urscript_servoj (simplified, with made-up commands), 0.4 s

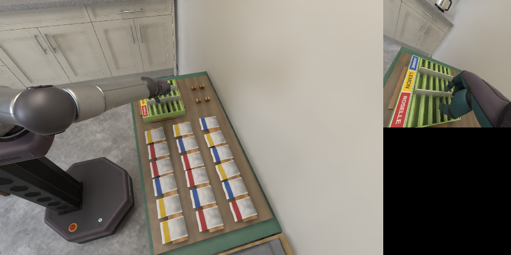R joints 39 68 59 98 -33 18 -47, 568 144 119, 7 10 -99, 44 89 12, 18, tips 15 23 125, 15 69 126, 6 43 74, -10 40 66, -22 39 60. Torso joints 709. Base. Camera 519 -515 808, 18 54 -82, 96 -26 3
servoj([0.6725, 1.1796, 1.0223, 1.7168, -0.5824, 0.3140, -0.8140])
rq_move(208)
set_thumb([0.015, 0.023, 0.125])
set_index([0.015, 0.069, 0.126])
set_middle([0.006, 0.043, 0.074])
set_ring([-0.010, 0.040, 0.066])
set_little([-0.022, 0.039, 0.060])
set_torso([0.709])
set_base([0.000, 0.000, 0.0000])

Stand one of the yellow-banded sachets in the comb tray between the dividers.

servoj([0.5750, 0.9190, 0.7527, 1.9529, -0.4300, -0.1217, -0.5392])
rq_move(230)
set_thumb([0.015, 0.028, 0.124])
set_index([0.015, 0.064, 0.125])
set_ring([-0.010, 0.040, 0.065])
set_little([-0.021, 0.039, 0.060])
set_base([0.000, 0.000, -0.0001])
